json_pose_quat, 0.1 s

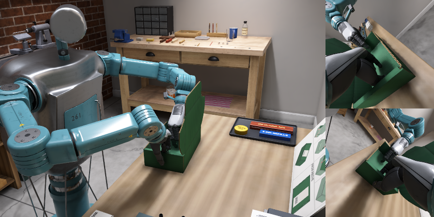R 544 -95 40, 7 7 -100, -6 100 6, 7, tips 15 32 124, 15 66 125, 6 43 65. L 534 58 17, 10 -1 -99, -5 100 -2, 16, tips 15 -26 123, 16 -71 125, 6 -44 74. Base. Camera 884 -814 563, -39 83 -40, 91 41 -4
{"right": {"position": [0.544, -0.095, 0.040], "rotation": [0.037, -0.029, 0.998, 0.032], "gripper": 0.007, "thumb": [0.015, 0.032, 0.124], "index": [0.015, 0.066, 0.125], "middle": [0.006, 0.043, 0.065]}, "left": {"position": [0.534, 0.058, 0.017], "rotation": [0.050, -0.028, 0.998, -0.008], "gripper": 0.016, "thumb": [0.015, -0.026, 0.123], "index": [0.016, -0.071, 0.125], "middle": [0.006, -0.044, 0.074]}, "base": [0.000, 0.000, 0.000]}

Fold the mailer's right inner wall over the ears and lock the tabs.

{"right": {"position": [0.544, -0.089, 0.043], "rotation": [0.026, -0.026, 0.999, -0.016], "gripper": 0.022, "thumb": [0.015, 0.021, 0.124], "index": [0.015, 0.072, 0.125], "middle": [0.006, 0.043, 0.072]}, "left": {"position": [0.535, 0.062, 0.000], "rotation": [0.043, -0.028, 0.999, -0.007], "gripper": 0.024, "thumb": [0.019, -0.019, 0.125], "index": [0.015, -0.072, 0.125]}}
